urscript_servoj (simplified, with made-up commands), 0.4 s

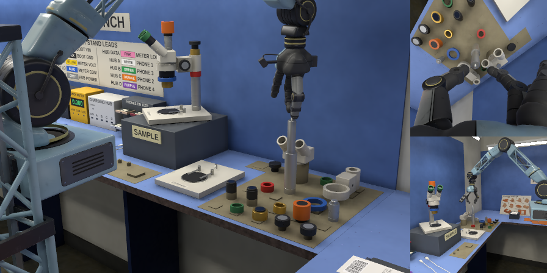R joints 21 38 1 89 1 52 -59, 754 -252 264, 2 2 -100, 78 62 3, 40, tips 0 -33 176, 30 125 157, 0 30 178, -30 125 157. Torso joints 625. Base. Camera -526 -855 599, 78 56 -29, 58 -82 -2
servoj([0.3709, 0.6576, 0.0199, 1.5550, 0.0161, 0.9155, -1.0329])
rq_move(188)
set_thumb([0.000, -0.033, 0.176])
set_index([0.030, 0.125, 0.157])
set_middle([0.000, 0.030, 0.178])
set_ring([-0.030, 0.125, 0.157])
set_torso([0.625])
set_base([0.000, 0.000, 0.0000])

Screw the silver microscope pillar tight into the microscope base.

servoj([0.4096, 0.7025, 0.0571, 1.6061, 0.0044, 0.8101, -1.1476])
set_index([0.030, 0.125, 0.156])
set_middle([0.000, 0.029, 0.178])
